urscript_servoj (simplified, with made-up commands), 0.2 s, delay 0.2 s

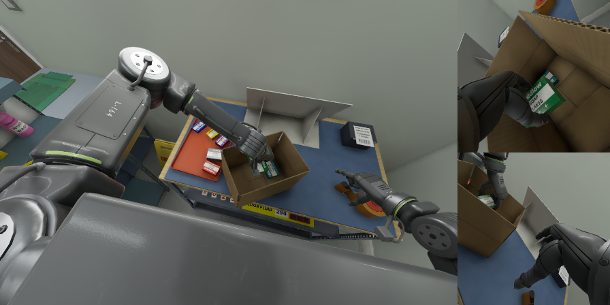R joints -52 46 37 143 63 -45 -9, 332 -302 1094, 23 11 -97, 88 41 26, 61, tips 12 -11 103, 13 89 103, 5 37 62, -8 34 55, -18 33 50. L joints 89 12 -122 108 47 -48 53, 410 -46 1003, 6 24 -97, -48 86 19, 34, tips 13 -8 104, 13 -70 105, 5 -38 53, -9 -36 47, -18 -35 43. Torso joints 904. Base. Head 12 60. Camera 119 12 1557, 49 10 -87, 20 -98 0
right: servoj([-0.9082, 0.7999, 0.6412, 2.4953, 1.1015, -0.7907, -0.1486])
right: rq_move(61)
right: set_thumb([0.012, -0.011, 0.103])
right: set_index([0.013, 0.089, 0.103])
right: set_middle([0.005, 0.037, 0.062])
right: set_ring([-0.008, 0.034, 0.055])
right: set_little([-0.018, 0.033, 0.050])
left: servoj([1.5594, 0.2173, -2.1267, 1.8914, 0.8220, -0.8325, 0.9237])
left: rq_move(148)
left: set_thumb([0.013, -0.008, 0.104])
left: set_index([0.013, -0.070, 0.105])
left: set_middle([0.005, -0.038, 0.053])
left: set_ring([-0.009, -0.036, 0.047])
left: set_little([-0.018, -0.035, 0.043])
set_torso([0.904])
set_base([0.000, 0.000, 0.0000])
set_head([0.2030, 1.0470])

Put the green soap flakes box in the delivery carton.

right: servoj([-0.9098, 0.8000, 0.6443, 2.4961, 1.1042, -0.7910, -0.1489])
right: set_thumb([0.013, -0.012, 0.103])
right: set_index([0.013, 0.089, 0.104])
left: servoj([1.2054, 0.2131, -2.0757, 1.6446, 0.5380, -0.8041, 0.8603])
left: rq_move(196)
left: set_thumb([0.014, -0.020, 0.103])
left: set_index([0.014, -0.058, 0.105])
left: set_middle([0.005, -0.037, 0.054])
left: set_ring([-0.009, -0.035, 0.047])
left: set_little([-0.018, -0.035, 0.042])
set_head([0.2007, 1.0467])
